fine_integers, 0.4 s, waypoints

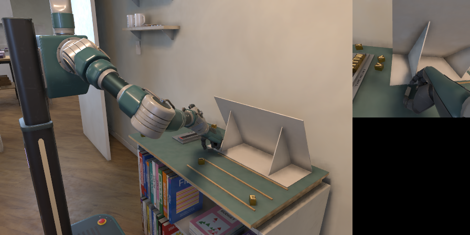R 549 -287 84, 18 33 -93, 88 -47 1, 22, tips 15 21 124, 15 73 125, 7 44 74, -10 40 66, -21 39 60. Base. Camera -161 -1015 569, 55 77 -32, 81 -58 -1
54905,-28655,8424,-24953,-14953,-4895,2235,1548,2114,12384,1541,7318,12533,651,4380,7371,-978,4020,6594,-2102,3881,5974,0,0,0

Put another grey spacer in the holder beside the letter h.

55059,-28389,7717,-24967,-14968,-4904,2280,1557,2110,12386,1535,7303,12533,650,4384,7386,-983,4018,6580,-2117,3927,5938,5,12,-4
